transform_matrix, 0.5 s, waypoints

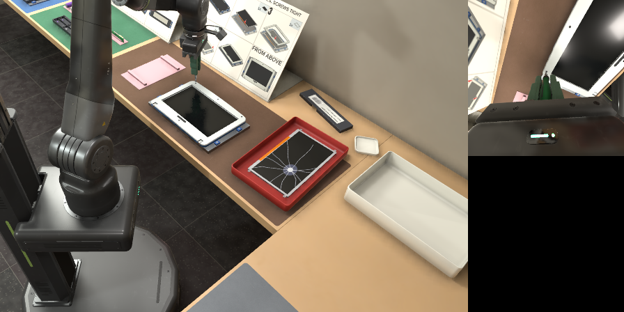R 337 404 84, 1 0 -100, -30 -96 0, 17. Base. Camera 370 -765 900, 7 69 -72, 100 -4 5
matrix: 0.955 -0.296 0.012 0.337 -0.296 -0.955 -0.001 0.404 0.012 -0.002 -1.000 0.084; gripper: 0.017
base: 0.000 0.000 0.000

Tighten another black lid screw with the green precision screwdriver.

matrix: 0.656 0.755 0.006 0.336 0.755 -0.656 0.010 0.404 0.012 -0.002 -1.000 0.084; gripper: 0.000
